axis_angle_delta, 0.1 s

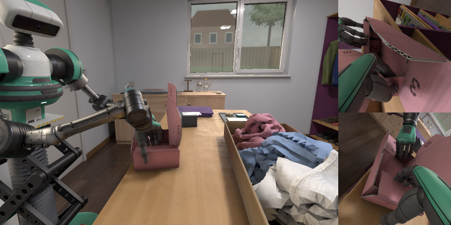R 558 -115 872, 10 14 -98, -10 99 13, 86, tips 15 -3 125, 21 97 125, 4 100 125, -13 96 122, -28 97 106. L 547 124 822, 63 1 -77, -2 100 0, 0, tips 10 -41 122, 16 -53 125, 4 -52 124, -13 -50 121, -27 -50 109. Base. Camera 709 -684 1131, -13 97 -21, 99 13 -1

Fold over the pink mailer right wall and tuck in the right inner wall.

right position: 0.2 0.0 -0.3; rotation: -0.56 0.83 0.00 0.5; gripper: 7.6; thumb: 0.0 0.6 0.0; index: 0.0 -1.0 0.1; middle: 0.0 -0.7 0.0; ring: 0.0 -0.6 0.0; little: 0.0 -0.4 0.2
left position: 0.0 0.1 -1.6; rotation: 0.32 0.94 -0.07 1.6; thumb: 1.0 -2.6 -1.2; index: 0.3 1.6 -0.7; middle: 0.1 0.7 -0.3; ring: 0.1 0.3 -0.1; little: 0.1 0.0 0.0
base: 0.0 0.0 0.0
